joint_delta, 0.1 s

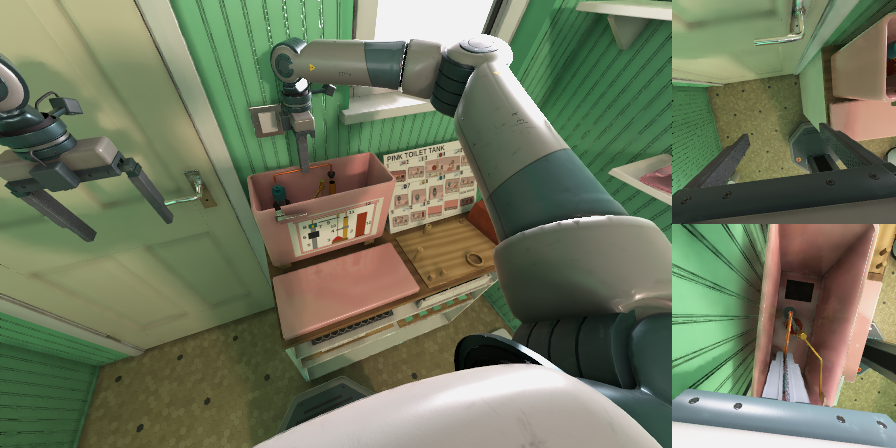R joints 104 24 -100 80 -77 88 -35, 693 -133 1091, 0 0 -100, -100 1 0, 5. L joints 105 49 -90 110 -77 97 -118, 554 263 1134, 0 0 -100, 0 -100 0, 128. Torso joints 749. Base. Head -20 48. Camera 131 -26 1472, 63 -23 -75, -34 -94 0

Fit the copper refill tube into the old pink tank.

R499501500502499498501495 B500500500
